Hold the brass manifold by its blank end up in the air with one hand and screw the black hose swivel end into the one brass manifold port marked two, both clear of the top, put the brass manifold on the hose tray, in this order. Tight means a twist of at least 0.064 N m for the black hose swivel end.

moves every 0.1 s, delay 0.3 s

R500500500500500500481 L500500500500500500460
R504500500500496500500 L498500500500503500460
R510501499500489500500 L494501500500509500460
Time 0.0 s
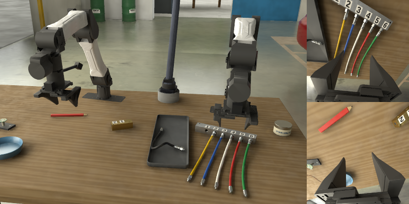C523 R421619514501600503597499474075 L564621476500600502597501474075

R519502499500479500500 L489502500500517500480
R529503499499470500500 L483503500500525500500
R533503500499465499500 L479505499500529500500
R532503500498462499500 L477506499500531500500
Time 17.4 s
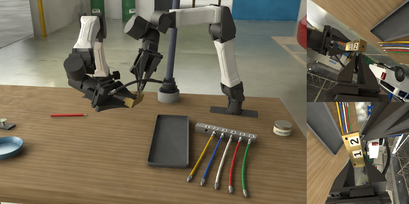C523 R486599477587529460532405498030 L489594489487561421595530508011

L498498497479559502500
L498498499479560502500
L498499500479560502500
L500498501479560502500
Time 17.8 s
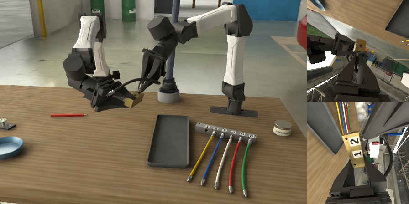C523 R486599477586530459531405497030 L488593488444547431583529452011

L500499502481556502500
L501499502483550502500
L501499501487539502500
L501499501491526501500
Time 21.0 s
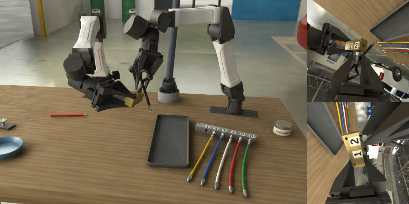C523 R486599477587529460531405499030 L489593489490562422594531513025

L499499498492522500500
L498500499488536501500
L497500499484549502500
L497500499481557502504
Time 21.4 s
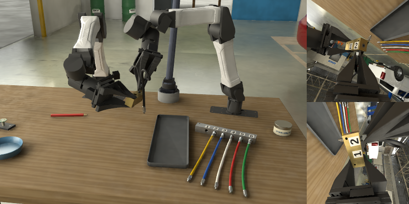C523 R486599477587529460531405499030 L489593488488561422595530509011

L498500500480562502500
L499500501479563502500
L499501502479563502500
L501501503480561502500
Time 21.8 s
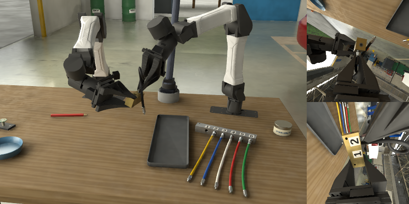C523 R486599477587529460531405499030 L488593488443546432582528451011

L502501502482558501500
L502501501485552501500
L503500500489538501500
L503500499493525501514
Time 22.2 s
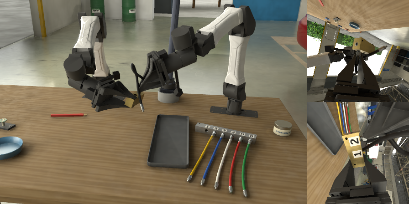C523 R486599477587529460532405499030 L487593489406532486517506402011

L502500499498510500500
L500499498501496500500
L499499496506479500500
L500499495510464500500
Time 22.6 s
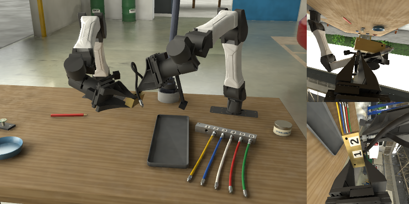C523 R486599477587529460531405498030 L487593490412533533462490408024

L498498497514451500500
L498496498516442500500
L499497497518438500500
L502498495519436500500
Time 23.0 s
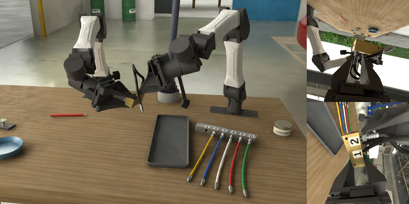C523 R486599477587529460531405499030 L488594489407533516482498402025

L503499495519436499500
L504498496518437499500
L503496497517440499500
L503496497514446499500
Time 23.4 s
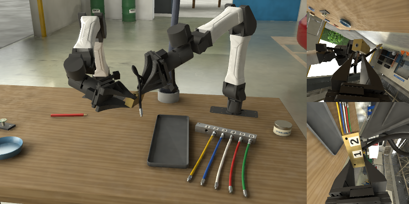C523 R486599477587529460531405499030 L487594489420539454557521420025

L502497498510459499500
L502498498507472499490
L502499497502487499490
L502500496498501499491
